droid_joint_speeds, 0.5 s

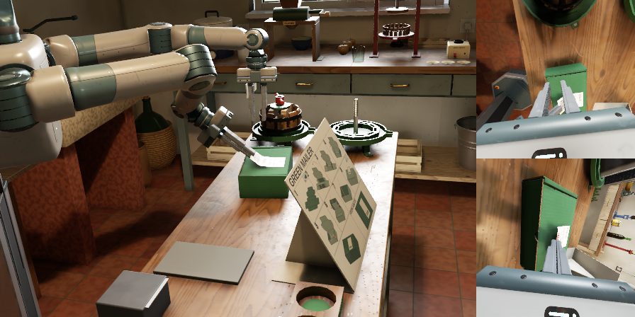R joints 93 -9 -122 88 -127 88 43, 684 65 110, 70 -32 -64, 58 -26 77, 0. L joints 90 26 -92 60 101 -86 -81, 753 193 181, -7 -16 -98, 91 -42 0, 26. Torso joints 736. Base. Camera 284 -1431 747, 21 90 -39, 96 -26 -7

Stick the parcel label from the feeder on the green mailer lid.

[0.00, 0.00, 0.00, 0.00, 0.01, 0.01, 0.00, 0.90, 0.00, 0.00, 0.00, 0.00, 0.00, 0.00, 0.00, 0.80, 0.000, 0.000, 0.000, 0.000]
